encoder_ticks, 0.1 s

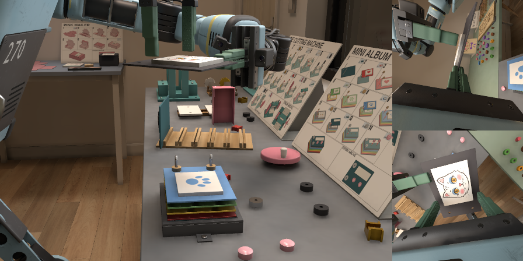R joints 136 41 -92 122 -71 91 -61, 390 -146 292, 0 0 -100, -61 -79 0, 90. L joints 104 3 -93 53 -5 77 -10, 475 -139 266, -61 -79 0, 1 0 -100, 2. Torso joints 417. Base. Camera 374 -842 348, 8 96 -27, 100 -8 0
3597,2510,999,3440,1239,3085,1356,90,3231,2086,994,2655,1987,2922,1934,2,417,0,0,2048

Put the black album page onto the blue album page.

3585,2512,987,3450,1220,3071,1360,90,3230,2086,994,2654,1987,2923,1934,0,418,0,0,2048
